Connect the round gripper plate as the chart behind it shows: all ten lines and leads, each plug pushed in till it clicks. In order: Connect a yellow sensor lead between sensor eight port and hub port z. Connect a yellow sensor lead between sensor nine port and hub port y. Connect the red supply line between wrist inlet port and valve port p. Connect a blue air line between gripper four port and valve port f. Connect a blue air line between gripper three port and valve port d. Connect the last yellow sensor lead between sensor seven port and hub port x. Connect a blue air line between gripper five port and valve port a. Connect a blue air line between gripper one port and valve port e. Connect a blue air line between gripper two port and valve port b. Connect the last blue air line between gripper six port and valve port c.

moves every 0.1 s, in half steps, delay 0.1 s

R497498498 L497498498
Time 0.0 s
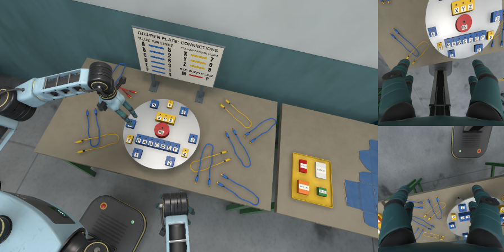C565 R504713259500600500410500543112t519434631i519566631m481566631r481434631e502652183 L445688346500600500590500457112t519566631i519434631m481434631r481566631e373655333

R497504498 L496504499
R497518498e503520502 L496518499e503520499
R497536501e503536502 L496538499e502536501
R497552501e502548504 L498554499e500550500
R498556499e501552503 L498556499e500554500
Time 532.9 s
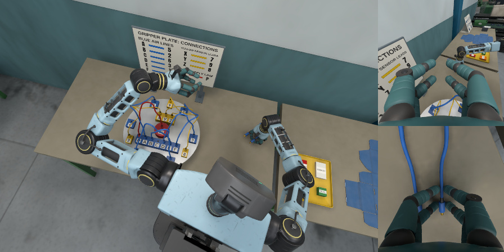C565 R620785362500600499559499419004t518491631i519512632m481516632r481489631e630715288 L520674375589536527526507404017t518517631i519483631m481483631r481517631e424698319

Rt500506499i500493499m500499499
Rt500507499
Rt500503499i500495498m500496499r500503499
R502516497t500511494i500482492m500483493r500515493
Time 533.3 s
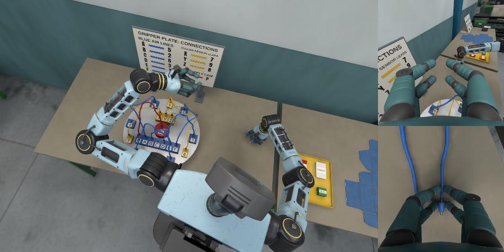C565 R620785362501600500559500419002t518493632i519512632m481515631r481487631e630715288 L520674375589535527526507404017t518517631i519483631m481483631r481517631e424698319

Rt500519489i500470483m500472486r500527485
Rt500524485i500463476m500465479r500534479
hold
Rm500467479r500532480
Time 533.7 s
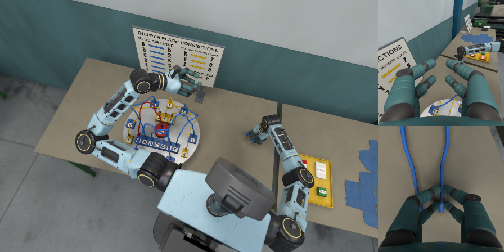C565 R620785362501600501559500419001t518493631i519511631m481513631r481490630e630715288 L520674375589535527526507404017t518517631i519483631m481483631r481517631e424698319

hold
hold
R502502497 L498502496501500506500
R502490497 L491504492502502511500
R502468497 L482506483502502518500
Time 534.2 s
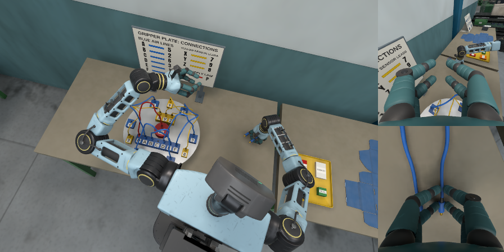C565 R620785362500600500559500419001t518493631i519511631m481512631r481490630e630715288 L520675375589538527526508404017t518517631i519483631m481483631r481517631e424698319

R501444496 L475508473501500523500
R498416496502492497500 L470512470496498524500
R495396497506484492500 L469514471491494523500
R492380502510472485500e530452499 L476514479488494518500
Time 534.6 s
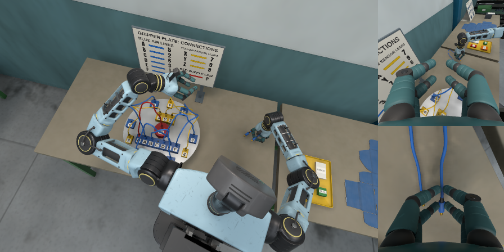C565 R620772362502600502562500422001t518493631i519511631m481512631r481490630e634711286 L515677371583549527526510404017t518517631i519483631m481483631r481517631e423699319

R489374502512464482500e529444500 L484514484488494514500
R487372501515458479500 L489510488489494509500
R487372498517454478500 L492508490489494505500
R487370498519454479500 L492506490491494503500
